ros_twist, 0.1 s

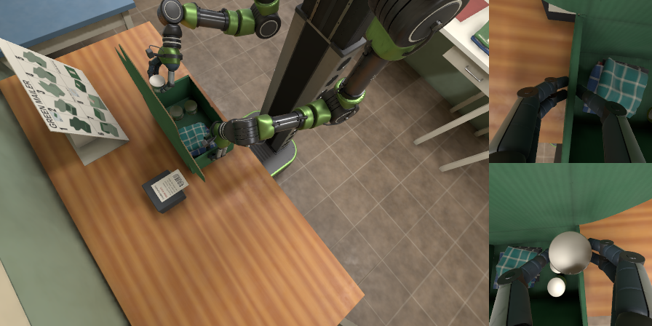R 454 -243 187, 59 0 -81, 0 -100 0, 47, tips 0 -33 145, 12 31 146, -12 32 146. L 437 72 110, 37 0 -93, 0 -100 0, 5, tips 0 12 146, 12 -10 147, -12 -10 147. Base. Camera 605 344 934, -28 -19 -94, -79 60 12

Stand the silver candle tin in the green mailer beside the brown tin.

right_twist: {linear: {x: 0.004, y: -0.045, z: -0.003}, angular: {x: 0.00, y: 0.00, z: 0.00}}
right_gripper: {position: 0.032}
right_thumb: {thumb_x: 0.000, thumb_y: 0.000, thumb_z: 0.000}
right_index: {index_x: 0.000, index_y: 0.000, index_z: 0.000}
right_middle: {middle_x: 0.000, middle_y: 0.000, middle_z: 0.000}
left_twist: {linear: {x: 0.002, y: -0.088, z: 0.000}, angular: {x: 0.00, y: 0.00, z: 0.00}}
left_gripper: {position: 0.000}
left_thumb: {thumb_x: 0.000, thumb_y: 0.000, thumb_z: 0.000}
left_index: {index_x: 0.000, index_y: 0.000, index_z: 0.000}
left_middle: {middle_x: 0.000, middle_y: 0.000, middle_z: 0.000}
cmd_vel: {linear: {x: 0.000, y: 0.000}, angular: {z: 0.00}}
